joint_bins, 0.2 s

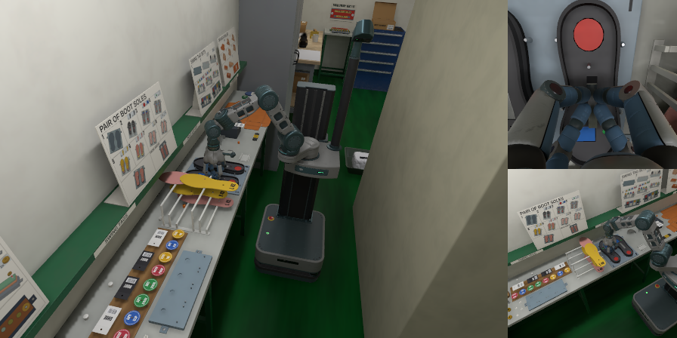R joints 34 30 26 100 -2 55 -17, 380 -440 906, 0 4 -100, 71 -70 -2, 13, tips 0 -16 157, 15 0 156, 0 16 156, -16 0 156. Torso joints 578. Base. Camera 1645 -35 1855, -82 -13 -56, -20 98 5

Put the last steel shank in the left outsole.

127 129 128 131 128 125 130 0 128 128 128 128 128 128 128 128 128 128 128 128 128 128 128 128
